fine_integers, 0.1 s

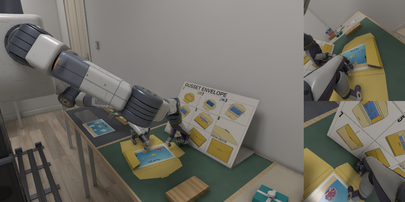R 571 -254 13, -32 0 -95, 95 0 -32, 37, tips 15 11 114, 15 81 113, 6 44 75, -9 40 66, -21 39 60. L 442 -147 6, 2 -5 -100, -21 98 -5, 37, tips 14 -11 113, 15 -83 114, 6 -44 74, -10 -40 66, -21 -39 60. Base. Camera -2 -882 547, 54 77 -34, 81 -58 -2
57105,-25378,1316,-20450,-20462,3402,3662,1534,1089,11361,1545,8139,11327,607,4363,7480,-948,4023,6622,-2094,3898,5986,44182,-14712,636,-3300,31114,-809,3724,1435,-1090,11280,1495,-8271,11434,597,-4357,7420,-955,-3992,6644,-2131,-3884,5970,0,0,0

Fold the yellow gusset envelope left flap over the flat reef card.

57020,-25465,993,-20429,-20438,3450,3757,1523,1044,11362,1544,8300,11402,604,4322,7464,-949,4017,6614,-2108,3897,5937,43919,-14362,-448,-3249,31220,-373,3772,1517,-1069,11287,1609,-8249,11636,596,-4355,7409,-965,-4008,6622,-2122,-3928,6044,-2,-3,0
